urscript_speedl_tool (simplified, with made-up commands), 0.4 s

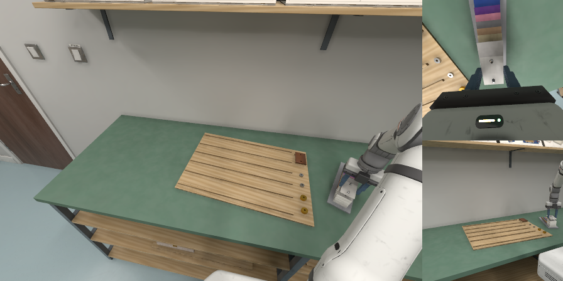R 552 609 429, 0 100 1, 78 1 -63, 49. Base. Camera 698, 0 65 76, 100 0 0

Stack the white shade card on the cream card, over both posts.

speedl(in_tool([-0.002, 0.002, 0.023, 0.00, 0.00, 0.00]), a=5)
rq_move(167)
set_base([0.000, 0.000, 0.000])
